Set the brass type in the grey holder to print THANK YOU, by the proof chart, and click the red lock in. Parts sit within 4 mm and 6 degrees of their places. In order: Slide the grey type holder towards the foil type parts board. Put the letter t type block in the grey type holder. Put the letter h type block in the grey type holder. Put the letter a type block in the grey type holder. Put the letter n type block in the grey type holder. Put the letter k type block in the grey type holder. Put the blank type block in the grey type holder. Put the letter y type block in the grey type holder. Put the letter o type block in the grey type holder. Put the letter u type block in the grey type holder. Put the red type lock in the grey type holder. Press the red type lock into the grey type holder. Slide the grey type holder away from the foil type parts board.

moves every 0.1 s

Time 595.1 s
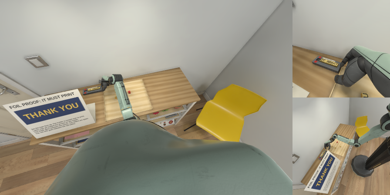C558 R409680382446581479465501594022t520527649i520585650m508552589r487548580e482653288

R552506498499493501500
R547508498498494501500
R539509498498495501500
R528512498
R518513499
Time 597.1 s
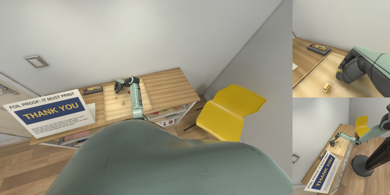C558 R433693383447580472456502590003t519538649i522568651m508552589r487548580e492654288

R500497500t501503499i501496498m500500499r500500499
R500493500t501506498i501493497m500500496r500500496
R500487500t501507498i501494498
R500482500t501508498i501494498m500500496r500500496
R502483494500502500500m500500496r500500497
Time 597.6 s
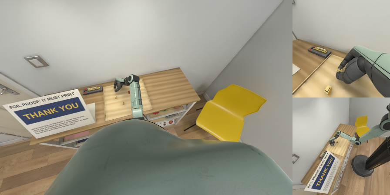C558 R433687382447580472456502590002t519539648i522567650m508552584r487549575e492654289

R506488484500506501500t501507499i501493498m500500496r500500497
R509492475500510501500m500500496r500501497
R510494471500512500500
R509497470499513500500m500501497r500501498
R509498470499515500500
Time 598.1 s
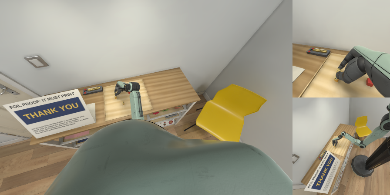C558 R438683369442580485477502597003t519539649i522568650m508553579r487550571e494662270

R508498471500517500500r500501498
R506498472500517500500
R504499475499517500500
R502499479499516500500
R501500482500515500500
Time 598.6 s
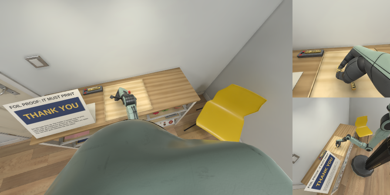C558 R440682356440580504510502600003t519539649i522568650m508554578r487551569e497666246

R500500485500514500500
R499499487500513500500
R498499489500513500500
R498500491500513500500
R497500493500512500500
